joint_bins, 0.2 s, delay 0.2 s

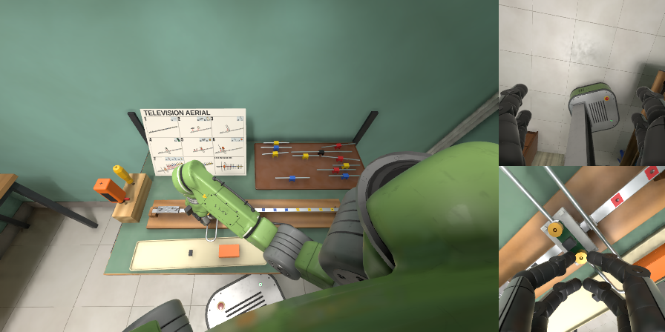R joints -31 -22 65 67 130 140 -49, 399 11 80, -2 6 -100, -89 -46 -1, 11, tips 18 -14 147, 18 13 147, -18 8 145, -18 -8 145. L joints 100 -29 73 74 73 -162 136, 19 541 134, 0 0 -100, 96 -28 0, 126, tips 18 74 147, 18 -74 147, -18 -74 147, -18 74 147. Torso joints 792. Base. Head -25 55. Camera 96 -28 768, 52 -24 -82, -42 -91 0

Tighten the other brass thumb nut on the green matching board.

128 120 146 112 128 126 51 31 128 126 129 128 130 128 128 130 128 128 126 128 128 128 128 128 128 128 128 255 128 128 128 128 128 128 128 128 128 128 128 128 128 128 128 128 128 128
